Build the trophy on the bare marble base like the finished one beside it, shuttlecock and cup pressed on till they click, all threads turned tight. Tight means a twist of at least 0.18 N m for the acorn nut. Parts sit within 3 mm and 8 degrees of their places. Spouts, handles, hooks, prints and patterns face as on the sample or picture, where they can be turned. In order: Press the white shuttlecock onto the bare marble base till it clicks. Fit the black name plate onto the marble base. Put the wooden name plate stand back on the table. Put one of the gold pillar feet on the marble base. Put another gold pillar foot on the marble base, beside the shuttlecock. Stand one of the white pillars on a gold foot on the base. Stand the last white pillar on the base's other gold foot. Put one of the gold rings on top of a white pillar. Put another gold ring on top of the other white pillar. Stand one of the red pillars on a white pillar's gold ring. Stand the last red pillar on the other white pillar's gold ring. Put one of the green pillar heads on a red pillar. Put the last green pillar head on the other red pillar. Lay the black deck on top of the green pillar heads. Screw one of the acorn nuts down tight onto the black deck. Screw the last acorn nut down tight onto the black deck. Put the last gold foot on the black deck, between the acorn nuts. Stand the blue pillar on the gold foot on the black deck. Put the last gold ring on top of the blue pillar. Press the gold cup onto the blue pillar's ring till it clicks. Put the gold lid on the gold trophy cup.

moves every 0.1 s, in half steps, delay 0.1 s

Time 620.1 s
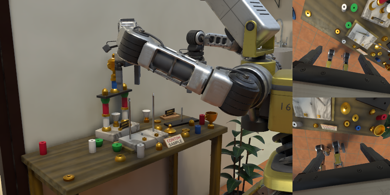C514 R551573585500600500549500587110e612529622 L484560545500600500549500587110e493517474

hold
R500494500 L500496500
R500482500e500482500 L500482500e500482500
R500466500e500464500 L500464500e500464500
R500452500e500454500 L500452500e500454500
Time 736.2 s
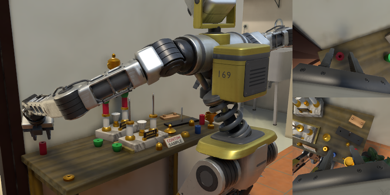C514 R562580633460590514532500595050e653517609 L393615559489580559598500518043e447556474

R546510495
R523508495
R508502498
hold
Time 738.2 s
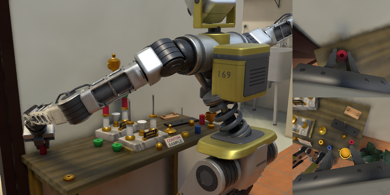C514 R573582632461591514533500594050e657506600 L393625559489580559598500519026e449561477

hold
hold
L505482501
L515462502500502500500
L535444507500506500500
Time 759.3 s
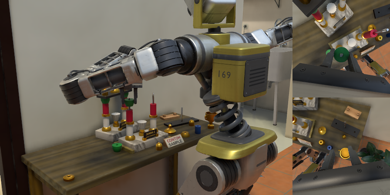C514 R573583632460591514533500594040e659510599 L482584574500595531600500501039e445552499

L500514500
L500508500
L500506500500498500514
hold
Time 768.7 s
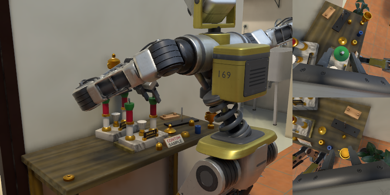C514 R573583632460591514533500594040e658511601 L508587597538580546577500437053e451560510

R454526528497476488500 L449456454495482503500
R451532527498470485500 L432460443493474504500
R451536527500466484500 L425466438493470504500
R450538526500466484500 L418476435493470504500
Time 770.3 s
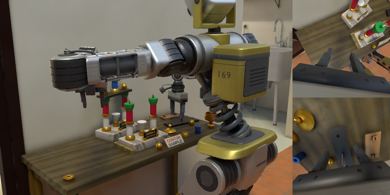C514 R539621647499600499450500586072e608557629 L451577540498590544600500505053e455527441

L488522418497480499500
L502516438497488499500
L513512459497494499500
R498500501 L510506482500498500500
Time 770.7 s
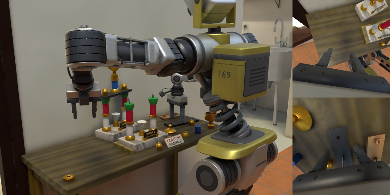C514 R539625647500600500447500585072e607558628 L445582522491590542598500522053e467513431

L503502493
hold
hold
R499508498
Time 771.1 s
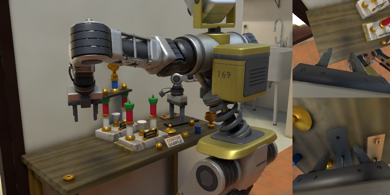C514 R539625647500600500447500585072e607558628 L447583518490591541597500523053e470511429

R499518498
R501524497
R502524499
R502520499
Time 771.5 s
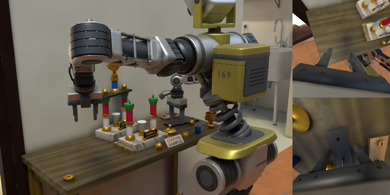C514 R539629647500600500447500585072e607559628 L447583518490591541597500523053e470511429

R500512500
R498506501
hold
hold
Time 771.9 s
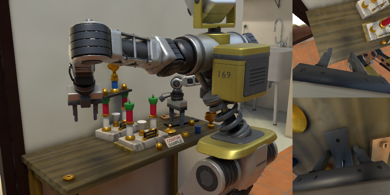C514 R538631647500600500447500585072e606560627 L447583518490591541597500523053e470511429

R500500500500500500460
R500500500500500500460
R500500500500500500460
R500500500500500500490
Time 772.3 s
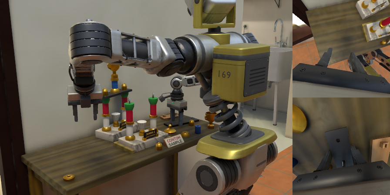C514 R538631647500600500447500585055e606560627 L447583518490591541597500523053e470511429

R500500500500500500490
R500500500500500500490
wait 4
R499482498
R498462497
R491436494500500500500
R486418488
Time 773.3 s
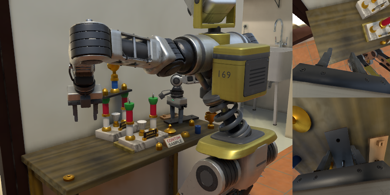C514 R538626646500600500447500585055e607559628 L447583518490591541597500523053e470511429

R476408480
R466408471
R457412463
R452414459
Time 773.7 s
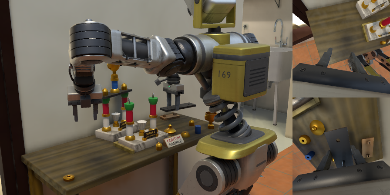C514 R533609642500600500447500585055e605554630 L447583518490591541597500523053e470511429

R449420454500498500500e448476511
R448424449
R446428446500496500500e439468507
R444432443e437448508
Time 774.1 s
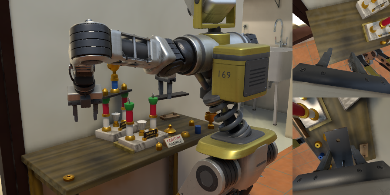C514 R521590631500600500446499584055e594550632 L447583518490591541597500523053e470511429

R444438438500496500500e435442504
R444442431500496500500e433442498
R444450427499494498500e432442492
R446456423500492500500e433448487
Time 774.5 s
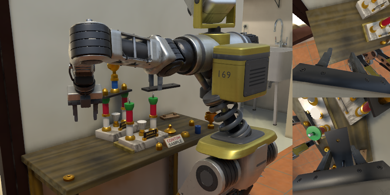C514 R509577617500600501443499582055e580538633 L447583518490591541597500523053e470511429

R447468417500492500500e427466476
R449478412500492500500e425482468
R451486408498490501500e430490465
R456496408498490501500
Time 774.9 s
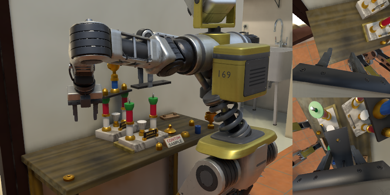C514 R498571599500600500438500579055e564530628 L447583518490591541597500523053e470511429

R461504413500492500500
R468514424500492500500
R477520446
R487520471500498500500
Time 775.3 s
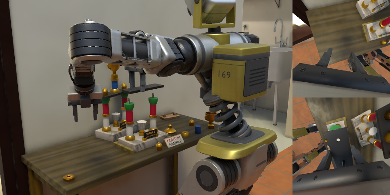C514 R490573582500600500434500575055e551530620 L447583518490591541597500523053e470511429

R495512489
R500504496
hold
hold
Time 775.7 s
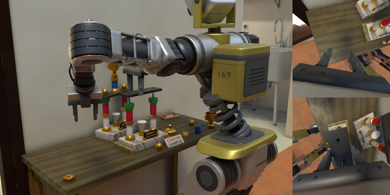C514 R489575579500600500433500575055e548532618 L447583518490591541597500523053e470511429

R498506501500498500500
R499512503
R501516502
R500514500
R500518500
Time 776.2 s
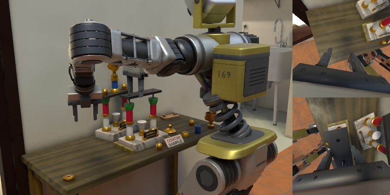C514 R489577579500600500433500574055e549533618 L447583518490591541597500523053e470511429

R500522500
R500522500
R500516500
R500510500
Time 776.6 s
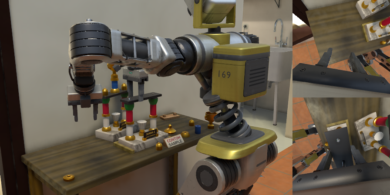C514 R489582579500600500433500574055e549536618 L447583518490591541597500523053e470511429

R500506500
hold
hold
R500502500500500500513
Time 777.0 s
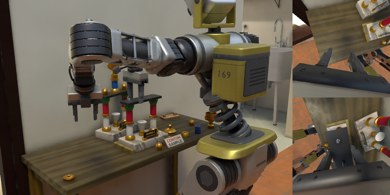C514 R488583579500600500433500574055e549536618 L447583518490591541597500523053e470511429

hold
hold
hold
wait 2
R501484497
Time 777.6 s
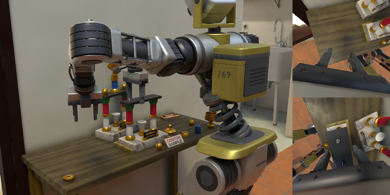C514 R488584579500600500433500574068e549537618 L447583518490591541597500523053e470511429

R502468492
R512460477498496501500
R527464463498494501500
R548476448498494501500e502488503
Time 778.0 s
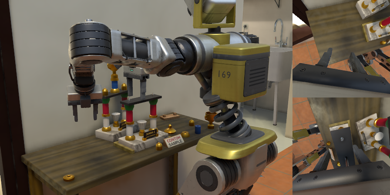C514 R490577576499600500431500573068e548534618 L447583518490591541597500523053e470511429

R561492439498492501473
R564510443498494501500
R556528454498496501500
R548550471499496498500
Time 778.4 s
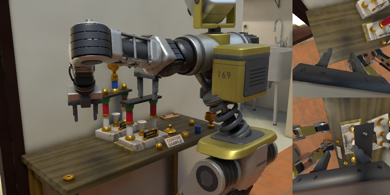C514 R502577564498600499428499570068e549534619 L447583518490591541597500523053e470511429

R541566487499496498500
R533584501501494497500
R524596509502492499500
R516602514502492499500
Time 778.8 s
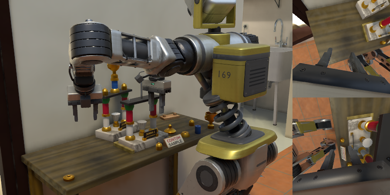C514 R510589561499600499426500567041e553542620 L447583518490591541597500523053e470511429

R509600515502494499500
R505596511502496499500
R502586508
R501566506500498500500
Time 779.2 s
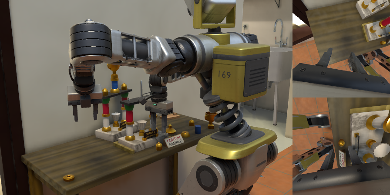C514 R512613564500600500423500564041e558552620 L447583518490591541597500523053e470511429

R499544503
R500520500
hold
R500500500
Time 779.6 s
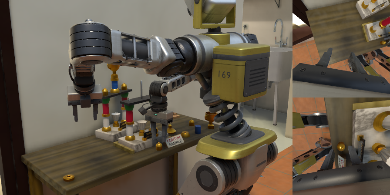C514 R513621565500600500422500563041e560557619 L447583518490591541597500523053e470511429

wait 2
R500506500
R500516500
R500528500
R500536500
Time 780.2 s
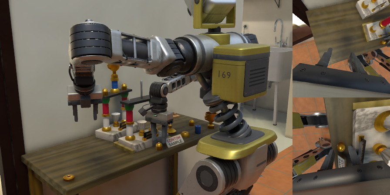C514 R513623565500600500423500563041e560558618 L447583518490591541597500523053e470511429

R500532500
R500524500
R498516501
R500510500
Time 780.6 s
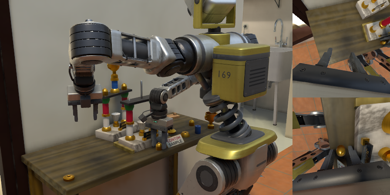C514 R512629565500600500423500563041e560561617 L447583518490591541597500523053e470511429

R500504500
R500502500
R500500500500500500460
hold
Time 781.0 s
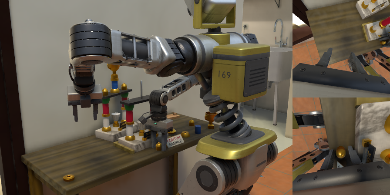C514 R512631565500600500423500563041e561561617 L447583518490591541597500523053e470511429

hold
R500500500
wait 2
R500484500e493486504
R499464498
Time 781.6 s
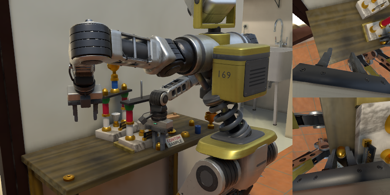C514 R512631565500600500423500563026e561561617 L447583518490591541597500523053e470511429

R500440496500498500500
R498422492500496500500
R494408490500496500500
R490402487500494500500
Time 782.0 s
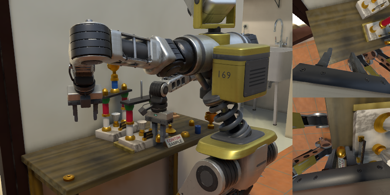C514 R512619564500600500422500562026e559556619 L447583518490591541597500523053e470511429

R486400488500492500500
R480402491499492498500
R473404498499492498500
R464406503500492500500
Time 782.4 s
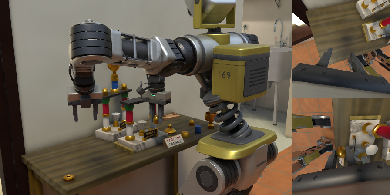C514 R509598562500600500419500558026e553546619 L447583518490591541597500523053e470511429

R453414512500492500500
R444422520500492500500
R434436531500494500500
R426452536501494502500
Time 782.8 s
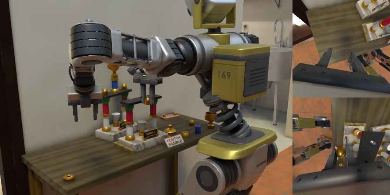C514 R500579564500600500415500553026e548535617 L447583518490591541597500523053e470511429

R428472536501494502500
R438490533
R457508526500498500500
R476516515
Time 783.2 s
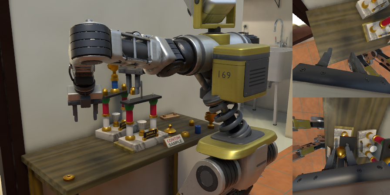C514 R487572571500600500413500550026e543530613 L447583518490591541597500523053e470511429

R490514506501498502500
hold
hold
hold
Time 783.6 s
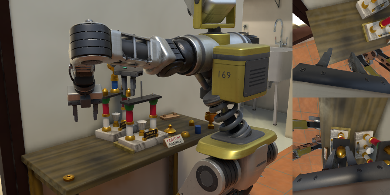C514 R482575573500600500413500549026e542531612 L447583518490591541597500523053e470511429

R500506500
R500512500e501496502
R500516500
R500514500
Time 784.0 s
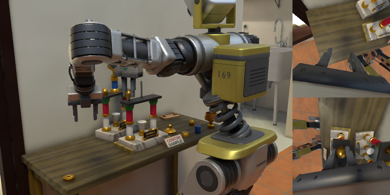C514 R482577573500600500413500549026e542531612 L447583518490591541597500523053e470511429

R500512500
R500510500
R500508500
R500506500
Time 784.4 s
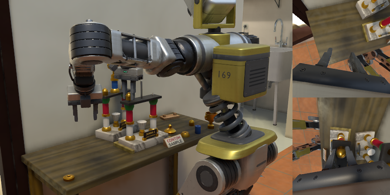C514 R482579573500600500413500549026e542532612 L447583518490591541597500523053e470511429

hold
hold
R500504500500542500500
R500504500500584500500
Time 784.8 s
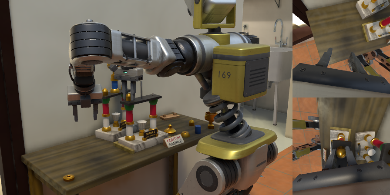C514 R482579573500600500414500551026e542532612 L447583518490591541597500523053e470511429

R500504500500600500500
R500504500500600500500
R500504500500600500500
R500504500500602500500
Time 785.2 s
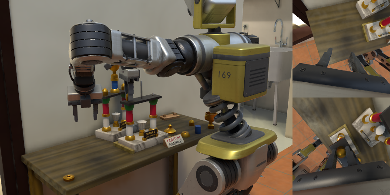C514 R482579573500600500469500595026e542534612 L447583518490591541597500523053e470511429

R500504500500602500500e499504498
R500504500500602500500
R500504500500602500500
R501504502500602500500
